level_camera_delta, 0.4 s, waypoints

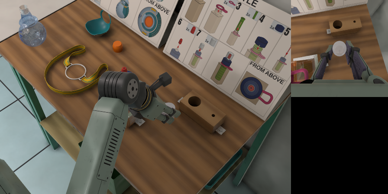R 58 765 525, 47 82 32, 56 0 -83, 35. Camera 863, 0 80 60, 100 0 0

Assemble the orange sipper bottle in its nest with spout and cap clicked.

R436368533500496500493
